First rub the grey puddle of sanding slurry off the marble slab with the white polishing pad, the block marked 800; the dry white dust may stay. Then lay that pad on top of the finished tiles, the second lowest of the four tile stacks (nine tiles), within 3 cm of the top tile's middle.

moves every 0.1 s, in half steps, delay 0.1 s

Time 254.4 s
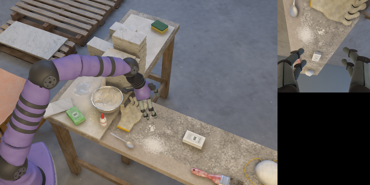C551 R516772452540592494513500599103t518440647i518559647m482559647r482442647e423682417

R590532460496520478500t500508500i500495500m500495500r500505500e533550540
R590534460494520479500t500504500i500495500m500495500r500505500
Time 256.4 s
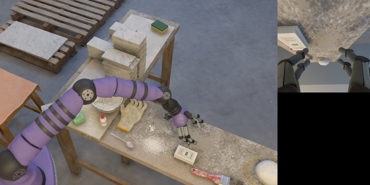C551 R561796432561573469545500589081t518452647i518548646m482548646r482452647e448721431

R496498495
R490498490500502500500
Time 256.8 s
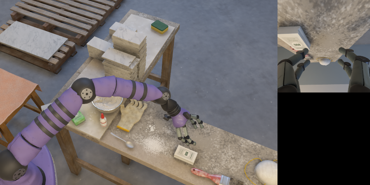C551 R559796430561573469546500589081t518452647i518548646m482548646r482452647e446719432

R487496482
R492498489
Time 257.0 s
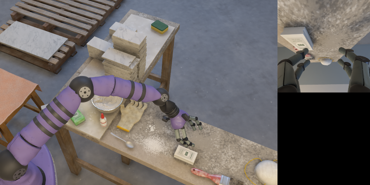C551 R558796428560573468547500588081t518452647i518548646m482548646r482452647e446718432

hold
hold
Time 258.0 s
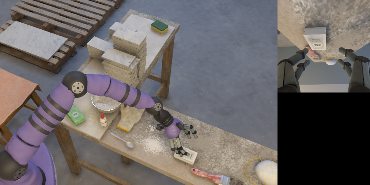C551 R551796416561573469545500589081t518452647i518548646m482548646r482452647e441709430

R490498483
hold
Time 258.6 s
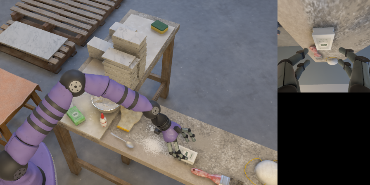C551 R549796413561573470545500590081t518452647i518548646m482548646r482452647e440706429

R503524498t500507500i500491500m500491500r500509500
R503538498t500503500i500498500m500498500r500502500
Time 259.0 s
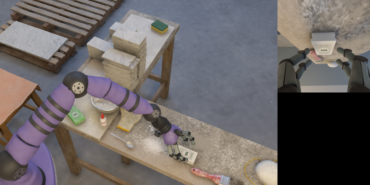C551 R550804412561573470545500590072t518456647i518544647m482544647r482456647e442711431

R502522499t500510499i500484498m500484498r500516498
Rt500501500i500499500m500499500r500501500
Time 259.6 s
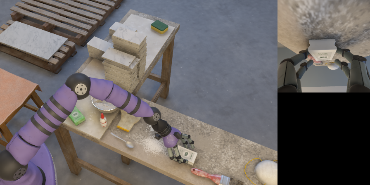C551 R550806412561573470545500589060t518462647i518537647m482537647r482463647e443713432

Rt500505499i500493499m500493499r500507499
Rt500515496i500474493m500476493r500524493
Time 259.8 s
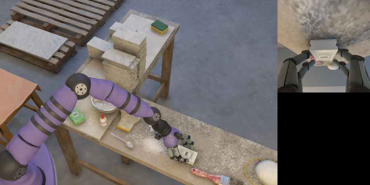C551 R550806412561573470545500589052t518467647i518534647m482530646r482470646e443713432

Rt500528489i500457482m500462483r500539483
Rt500533487i500452477m500461480r500539480
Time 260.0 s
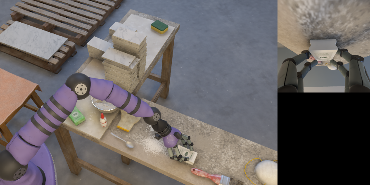C551 R550807412561573470545500590050t518467646i518532646m482519643r482481643e443714432

Rt500533488i500455480m500478489r500522489
Rt500528491i500460485m500491498r500509498
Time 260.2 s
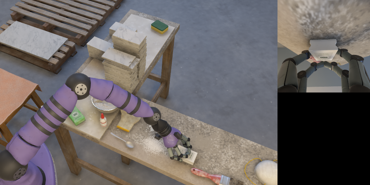C551 R550807412561573470545500590048t518468646i518532646m482505637r482495637e443714432

Rt500523494i500467490m500498502r500502501
Rt500518496i500473493m500503503r500498503
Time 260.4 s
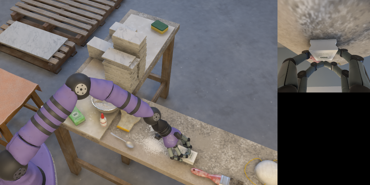C551 R550807412561573470545500590049t518468646i518532646m482506639r482494639e443714432

R498496501t500513498i500480496m500509504r500492504
R497486502t500510499i500484497m500511504r500489504
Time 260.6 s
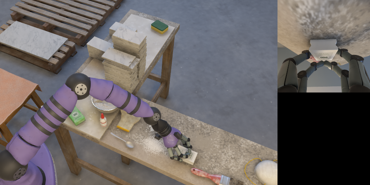C551 R550807412561573470545500589049t518468646i518533646m482507641r482493641e443714432

R494474505t500508499i500487498m500512504r500488504
R478456517t500507499i500489499m500509503r500490503
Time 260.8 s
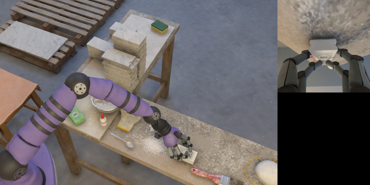C551 R550805413561573470545500590050t518467647i518533647m482514644r482486644e443713432

R459444531m500506501r500494501
R438444544500496500500t500510498i500485497m500499499r500501499
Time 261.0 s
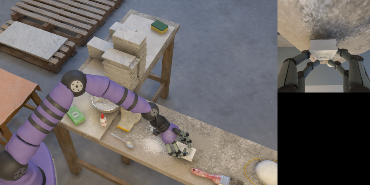C551 R547799415561573470544500590051t518467647i518533647m482520645r482480645e440709432

R429452552498490501500t500512497i500482496m500495498r500505498
R422458559498486501500t500515496i500478494m500492497r500508497
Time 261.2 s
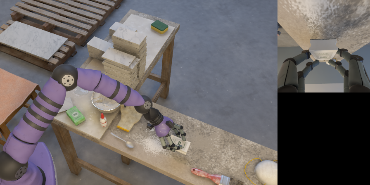C551 R539793420562573471542500591050t518467647i518533647m482520645r482480645e433703434

R419464559500484500500m500493498r500507498
R417470560500482500500t500514497i500479495m500496499r500504499
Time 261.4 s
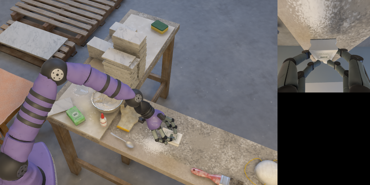C551 R531789427564573475537500593050t518468647i518533647m482515643r482485643e424698435

R417474560500482500500t500513497i500480495m500500501r500500501
R419476562500482500500t500511498i500482496m500504501r500496501
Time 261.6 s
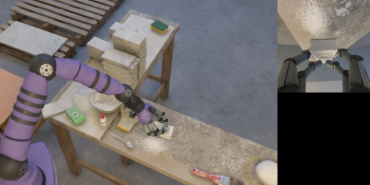C551 R521786434565573480530500595050t518468647i518533647m482513643r482487643e415693436

R417480563498482501500t500510499i500485497m500506502r500494502
R417482563498482501500t500508499i500487498m500506502r500494502
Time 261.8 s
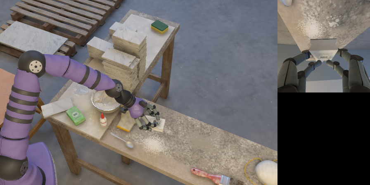C551 R512783441567573485523500597050t518467647i518533647m482515643r482485643e407690437

R417482560500482500500
R416486561500482500500
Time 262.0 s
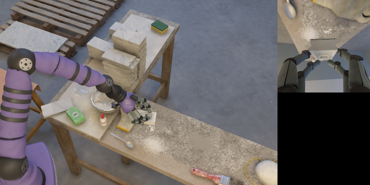C551 R501781450568573490514500599050t518467647i518533647m482519645r482481645e394686436

R417486563500482500500r500499500
R417488563500482500500e432490494
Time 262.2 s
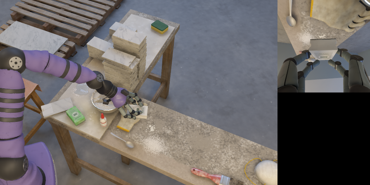C551 R494780455568573494509500600050t518467647i518533647m482520645r482481645e390685436

R417490563500482500500e436492491
R414492562500480500500t500509498i500486497m500500499r500500499e440492487
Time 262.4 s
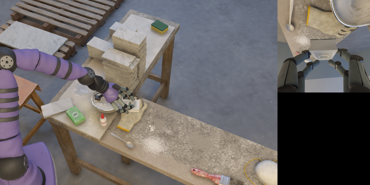C551 R484778462569573499502500600050t518467647i518533647m482520645r482480645e383684435

R416492561500480500500t500510498i500485497m500499499r500501499e445494487
R417494563500482500500e449498489
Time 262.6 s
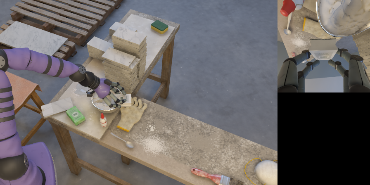C551 R473777471568573506492500600050t518467647i518533647m482519644r482481644e373683433

R415498564498482501500t500512497i500482496m500497499r500503499e453500488
R415498564501482502500i500481495m500496499r500504499e456502488
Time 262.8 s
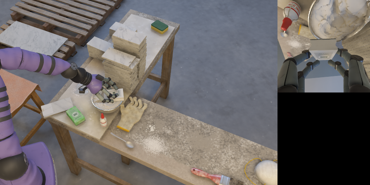C551 R466777477568573509487500599050t518467647i518533647m482519644r482481644e370683432

R415500564501482502500r500504499
R415504564500480500500
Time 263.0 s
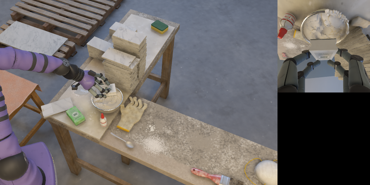C551 R456777484567573514480500598050t518467647i518533647m482517644r482483644e365683431

R417508563500480500500i500482496r500501500
R417512560500482500500i500483497m500501501r500499501
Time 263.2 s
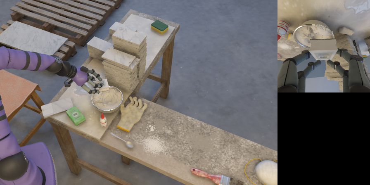C551 R447778491566573519472500596050t518467647i518533647m482516643r482485643e360684430

R419518562500484500500t500511498i500484497r500498501
R422528559500486500500m500502501
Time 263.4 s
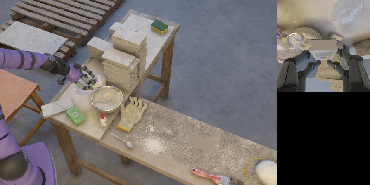C551 R438779498564573523466500594050t518467647i518533647m482516644r482484644e356685430

R431538552500490500500t500510498m500502500r500498500
R449544539i500485497m500502500
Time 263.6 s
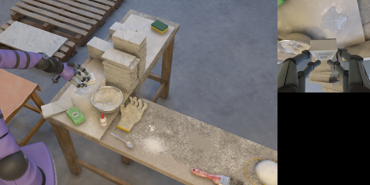C551 R429783505563573526462500592050t518467647i518533647m482517644r482483644e352688432

R468546524501498502500m500502500r500498500
R484536512i500484497m500500499r500499500
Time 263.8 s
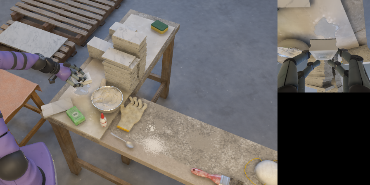C551 R424788509563573527461500592050t518467647i518533647m482518644r482482644e349692435

R495522504t500512498i500482496m500497499r500502500
R500510500t500513497i500480495m500495499r500505499
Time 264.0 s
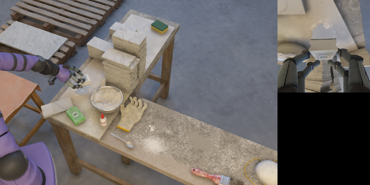C551 R423792509563573527461500592050t518467647i518533647m482518644r482482644e348695437

Rt500514497i500478495m500495499r500506499
Ri500480495m500498499r500503499
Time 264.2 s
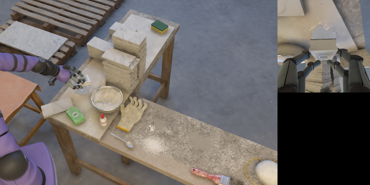C551 R423793510562573527460500592050t518467647i518533647m482515643r482485644e347696437

Rt500512498i500482496m500501501r500499500
R500502500t500509498i500486497m500506502r500494501
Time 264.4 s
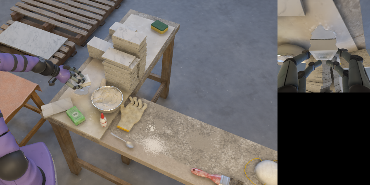C551 R423793509562573527460500592050t518467647i518533647m482514643r482486643e347696437

R500516500t500508499i500487498m500507502r500493502
R500532500i500488498r500494502
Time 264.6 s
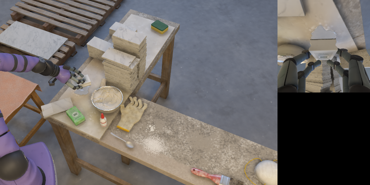C551 R423793510562573527460500592050t518467647i518533647m482517644r482483644e347696437

R500546500t500510498i500486497m500501500r500499500
R498552501t500513498i500482496m500496499r500504499
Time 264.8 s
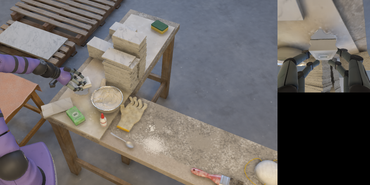C551 R423799510562573527461500592050t518467647i518533647m482520645r482480645e346700440

R499540506t500514497i500480495m500493498r500507498
R498520511i500479495
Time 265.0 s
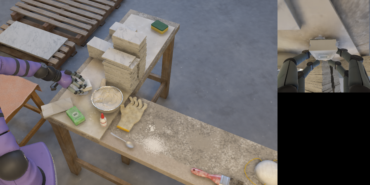C551 R423804510563573527461500592050t518467647i518532647m482517644r482483644e345704443

R491510527t500513497i500482496m500498499r500502499
R482508539t500512498i500485497m500502501r500498501
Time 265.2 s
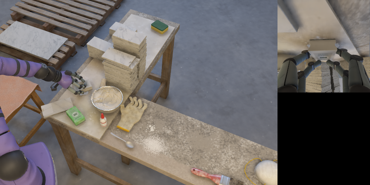C551 R423804511563573527461500592050t518466647i518531646m482514643r482486643e345704443

R483508520i500487498m500503501r500497501
R489508488t501515497i500485497m500501500r500499500
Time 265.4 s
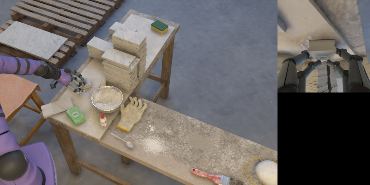C551 R421804515563573527461500592050t518465647i518531646m482515644r482485644e346705444

R504506459i500483496m500499499r500501499
R518506441
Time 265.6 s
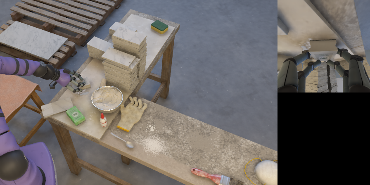C551 R420804513562573528460499592050t518468647i518534647m482516644r482484644e345705444

R528506441t500508499i500482497m500501501r500499501
R529506455t500507499i500483497m500503501r500497501
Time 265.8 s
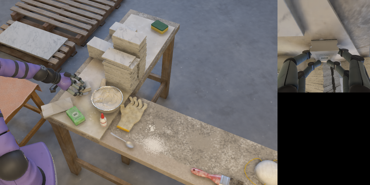C551 R423804505562573528460499592050t518469647i518535647m482515643r482485643e344703441

R520506490i500484497m500504501r500496501
R505506526t501507499
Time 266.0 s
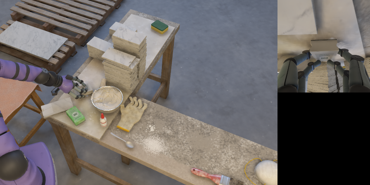C551 R425804503562573528460499592050t518469647i518534647m482517644r482484644e344702441

R490506553
R475506564t501513497i499483497m500497499r500504499
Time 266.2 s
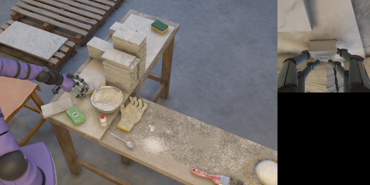C551 R426804507563573527461500592050t518466647i518532646m482518644r482482644e345703442

R469506561t500519495i499478494m500491497r500511496
R470506553t500521495i499475494m500488496r500514495
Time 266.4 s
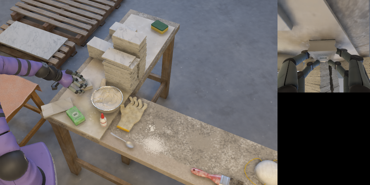C551 R423804514563573527461500592050t518466647i518531646m482517644r482483644e346705444

R477506520m500491497r500508497
R491506482t500519496i499477495m500498500r500501501
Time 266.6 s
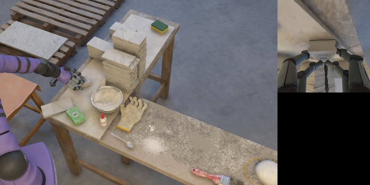C551 R420804518563573527461500592049t518466647i518531646m482510641r482492640e347707445

R507506452t501516497i499480496m500504502r500494503
R520506437t501511497i499482496m500509503r500491503
